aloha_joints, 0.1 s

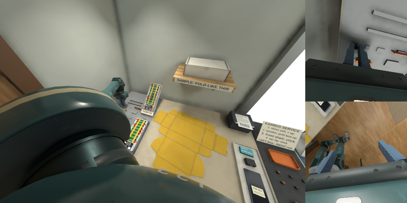R joints 30 107 -6 123 -64 102 -150, 284 -395 400, 0 0 -100, 0 -100 0, 110. L joints 25 53 9 34 -138 81 -21, 341 703 28, 1 0 -100, 43 -90 0, 11. Torso joints 478. Base. Head 47 41. Camera 87 61 612, 51 55 -66, 73 -68 0
[0.440, 0.934, 0.150, 0.596, -2.413, 1.412, -0.359, 0.10, 0.529, 1.863, -0.109, 2.145, -1.112, 1.783, -2.612, 1.00, 0.478, 0.000, 0.000, 0.000, 0.819, 0.720]

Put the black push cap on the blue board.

[0.415, 0.937, 0.161, 0.631, -2.405, 1.427, -0.345, 0.08, 0.530, 1.863, -0.110, 2.146, -1.112, 1.783, -2.612, 1.00, 0.478, 0.000, 0.000, 0.000, 0.818, 0.720]
